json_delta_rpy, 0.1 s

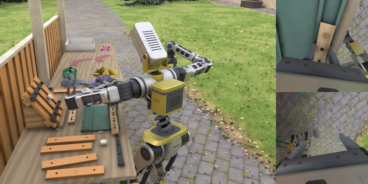R 300 -410 201, 0 0 -100, 0 -100 0, 110. L 288 132 38, 2 -2 -100, -55 -84 0, 39. Base. Camera -1021 1058 818, 70 -61 -37, -66 -75 1

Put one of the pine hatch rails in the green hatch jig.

{"left": {"position": {"x": 3.4, "y": -1.3, "z": 2.0}, "rotation": {"roll": 0.1, "pitch": 0.2, "yaw": 0.1}, "grip": 0.27}}
